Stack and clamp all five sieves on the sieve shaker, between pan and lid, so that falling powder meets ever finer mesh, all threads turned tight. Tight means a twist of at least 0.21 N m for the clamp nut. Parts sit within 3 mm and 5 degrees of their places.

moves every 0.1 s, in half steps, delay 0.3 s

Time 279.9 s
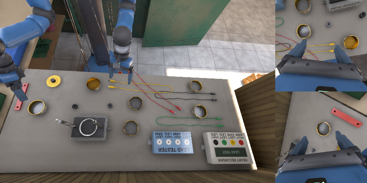C567 R378657310495591460437529572094e393630408 L492657333496592461407511536094e497629431

hold
R512502508500494503500 L516502501499496501500
R529508518499486510500 L538506499497490506500
R551514527496478513500 L564512501495484509500
R567520536495472514500 L585516501493480507500
R575522543494468516500 L596518500492478506500
R575522543494466516500 L600516499491476508500
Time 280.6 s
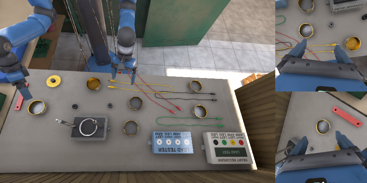C567 R383658312494591459431526567094e394630410 L498658332496591460405509531094e498629432

R574522540495464514500 L599516500491474508500
R574524540496464513500 L598518499492474506500
R576524541495466512500 L598518499493476505500
R577522540493466510500 L599518497493476505500
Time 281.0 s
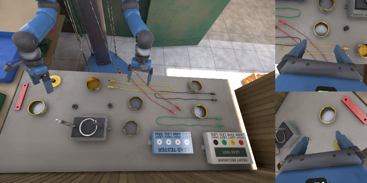C567 R399663321493588453414518547094e395631424 L519662332497589454401504513094e502629434

R577522540495464509500 L600518499493476502500
R576522541496464510500 L599516500493474499500
R577522542496464510500 L599516500491474498500
R577524542496464507500 L599516500491476498500
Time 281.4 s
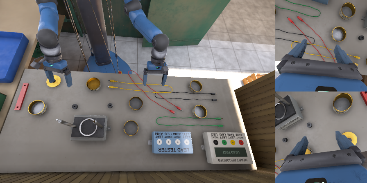C567 R416668330498586449403511522094e390629433 L541666331503586449400500494094e505629433

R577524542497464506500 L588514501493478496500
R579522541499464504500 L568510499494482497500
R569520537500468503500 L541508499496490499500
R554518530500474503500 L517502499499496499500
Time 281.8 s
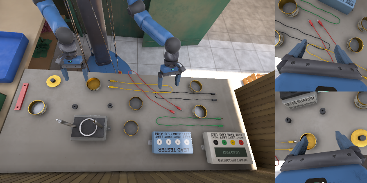C567 R433674339506584447400504494094e384629435 L564670331513582445403499476094e511628431

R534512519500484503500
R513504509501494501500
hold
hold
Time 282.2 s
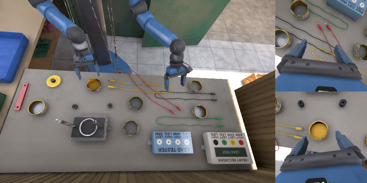C567 R447678346515584449404500472094e381629432 L571671331518581444405499469094e514627429

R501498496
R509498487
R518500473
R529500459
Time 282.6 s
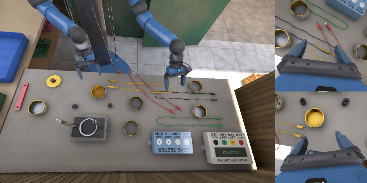C567 R448678347515585449404500471094e381629432 L571671331518581444405500469094e514627429

R533500451
R530500457
R522498469
R511498485
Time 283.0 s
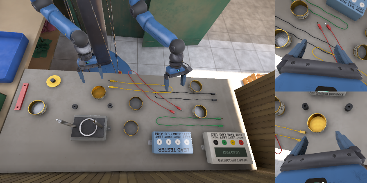C567 R453678340515585449404500471094e386630427 L571671331518581444405500469094e513627429

R501498496
hold
hold
R505514491
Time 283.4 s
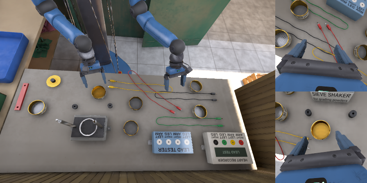C567 R457678334515585450404500471094e392631421 L571671331518581444405500469094e513627429

R510530480
R511540472
R508544473
R509538475
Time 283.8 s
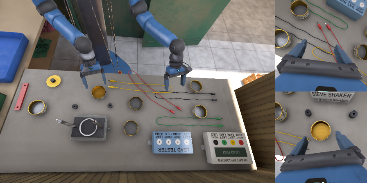C567 R457680333515585449404500471094e393631421 L571671331518581444405500469094e513627429

R506532481
R504516490
hold
hold
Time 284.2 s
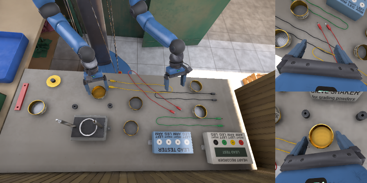C567 R460689327515585449404500471094e397631416 L571671331518581444405500469094e513627429

R499500501500498500460
R499502501500498500460
R500502500501500499460
R500500500
R500498500500500500460
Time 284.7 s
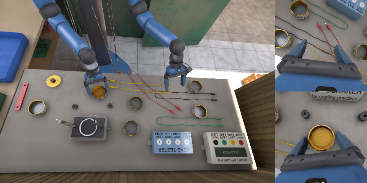C567 R460691326515585449404500470094e398631415 L571671331518581444405500469094e513627429

R500498500499500501490
R500498500499500499490
R500498500499500499490
R499500501500500500500
